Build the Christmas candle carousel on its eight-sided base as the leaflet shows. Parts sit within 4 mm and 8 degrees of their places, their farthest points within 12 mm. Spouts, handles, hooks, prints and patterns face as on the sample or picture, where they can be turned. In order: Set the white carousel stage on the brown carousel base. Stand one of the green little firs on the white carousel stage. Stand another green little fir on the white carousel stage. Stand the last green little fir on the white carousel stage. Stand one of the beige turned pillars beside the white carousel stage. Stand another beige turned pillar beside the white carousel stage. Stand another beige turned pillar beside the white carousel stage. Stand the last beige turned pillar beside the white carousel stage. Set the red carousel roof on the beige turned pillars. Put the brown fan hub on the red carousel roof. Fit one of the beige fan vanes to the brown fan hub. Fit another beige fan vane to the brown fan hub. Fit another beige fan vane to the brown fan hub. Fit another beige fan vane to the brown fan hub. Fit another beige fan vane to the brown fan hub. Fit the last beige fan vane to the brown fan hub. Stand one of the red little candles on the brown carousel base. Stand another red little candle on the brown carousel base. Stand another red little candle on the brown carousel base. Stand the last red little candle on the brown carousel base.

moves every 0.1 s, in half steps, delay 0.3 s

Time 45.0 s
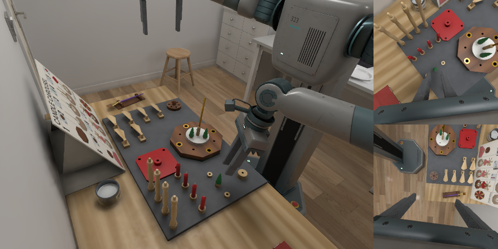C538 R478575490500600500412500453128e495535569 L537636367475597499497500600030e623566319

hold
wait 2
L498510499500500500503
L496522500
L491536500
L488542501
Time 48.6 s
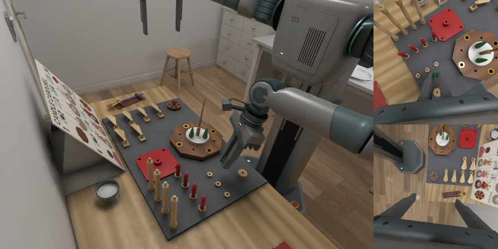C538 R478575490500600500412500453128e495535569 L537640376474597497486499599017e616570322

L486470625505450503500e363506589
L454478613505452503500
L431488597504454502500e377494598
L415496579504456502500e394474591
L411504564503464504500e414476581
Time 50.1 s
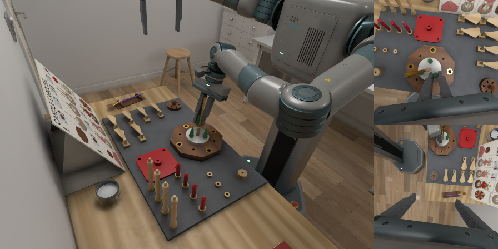C538 R478575490500600500412500453128e495534569 L517639425478596484427494568017e569573359

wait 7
L504500497
L504504497
L504508497
L503510499
L503510499498500499500
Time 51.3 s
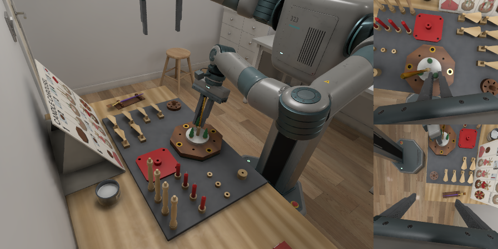C538 R478575490500600500412500453128e495535569 L517640425478596485427494568017e569574359

L502510501495500497500
L501508503491500496500
L501508503489500495500
L500508500487500494500
L500508500487500494500
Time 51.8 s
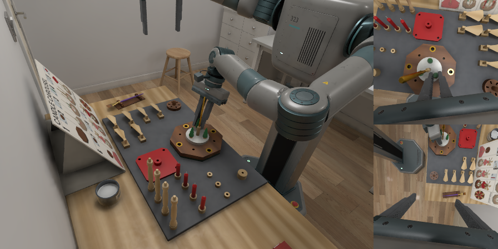C538 R478575490500600500412500453128e495535569 L517642425479596484427495568017e569575359

L500508500
L503512499495500497500
L503516499
L504518497
L504518497
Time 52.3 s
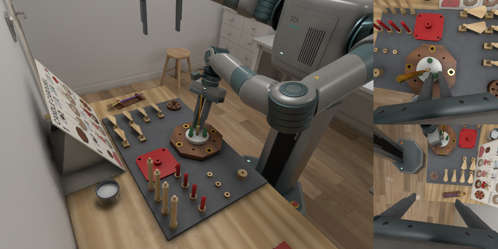C538 R478575490500600500412500453128e495534569 L517644425482595476427503568017e565575364

L504520497
L504522497
L501500498500500500500
L503498499501500498500
hold
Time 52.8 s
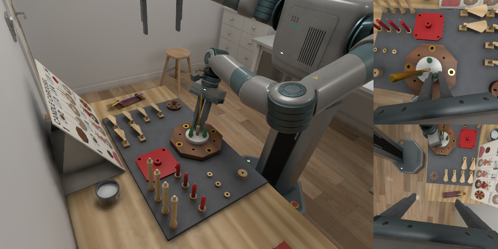C538 R478575490500600500412500453128e495534569 L517645425482595475427504568017e565575365

hold
hold
hold
L503500499500500500513
hold
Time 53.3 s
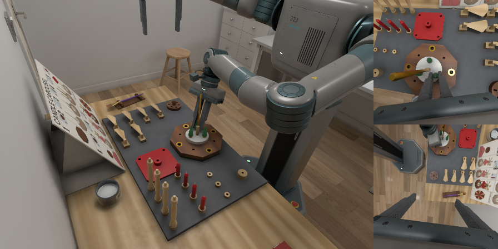C538 R478575490500600500412500453128e495535569 L517645425483595475427504568017e564575365

hold
hold
L504496502
L507482503
L509464509
L514438513e487444505
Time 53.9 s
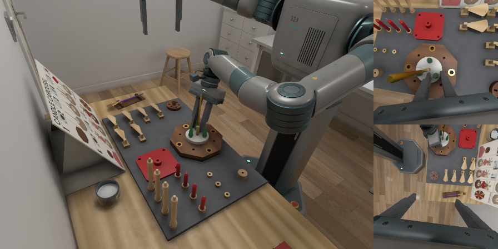C538 R478575490500600500412500453128e495534569 L517645425483595475427504568030e564575365

L515418519e482416505
L519394520e480390510
L522376519e483374507
L520362510e495360502
L516358499e506348501
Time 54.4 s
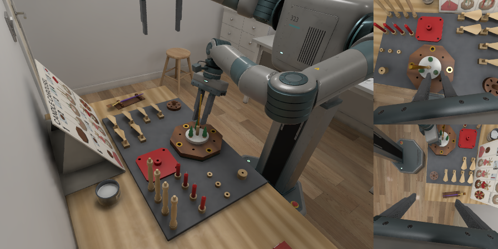C538 R478575490500600500412500453128e495534569 L518638427483595475427504568030e563569366

L510366478e520370485
L503378461
L494400435
L484422414502498496500
L475446395504498495500
